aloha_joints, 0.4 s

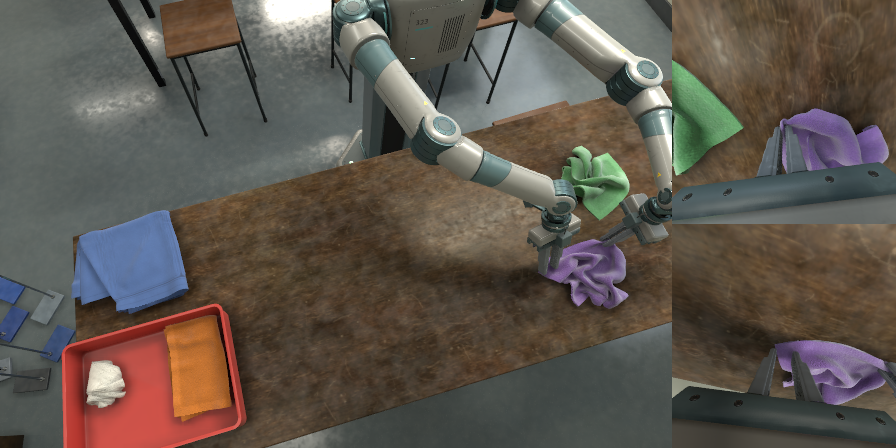R joints 90 -7 -108 51 -101 60 -124, 813 123 33, 43 7 -90, -17 99 0, 28. L joints 81 31 -82 48 -89 85 -79, 787 330 20, 0 -16 -99, 100 -9 2, 7. Torso joints 738. Base. Camera 1034 -522 1238, -40 8 -91, 27 96 -4
[1.415, 0.545, -1.429, 0.837, -1.556, 1.476, -1.384, 0.06, 1.571, -0.126, -1.884, 0.895, -1.759, 1.043, -2.167, 0.22, 0.738, 0.000, 0.000, 0.000]

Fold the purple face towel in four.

[1.412, 0.542, -1.431, 0.829, -1.557, 1.476, -1.389, 0.04, 1.594, -0.098, -1.878, 0.942, -1.754, 1.055, -2.160, 0.36, 0.738, 0.000, 0.000, 0.000]
